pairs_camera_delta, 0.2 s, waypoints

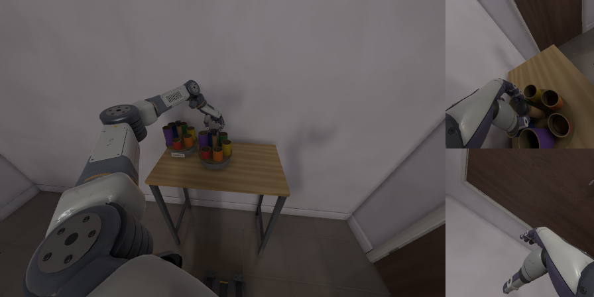R 502 66 204, 22 -67 71, 97 10 -21, 96, tips 15 -12 123, 21 106 124, 4 106 125, -13 107 122, -28 104 102. L -45 -96 771, -2 80 60, -100 4 -8, 35, tips 15 -22 124, 24 -72 125, 6 -72 125, -10 -40 66, -21 -39 59. Head 41 37. Camera 587, 0 -80 -60

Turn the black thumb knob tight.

R: position x=+0 y=+0 z=+0 rotation rx=+0.0 ry=+0.1 rz=+0.1 | L: position x=+1 y=-1 z=-1 rotation rx=+0.5 ry=-17.3 rz=-13.7 grip=+1 thumb thumb_x=+0 thumb_y=+0 thumb_z=+0 index index_x=+0 index_y=+0 index_z=+0 middle middle_x=+0 middle_y=+0 middle_z=+0 ring ring_x=+0 ring_y=+0 ring_z=+0 little little_x=+0 little_y=+0 little_z=+0
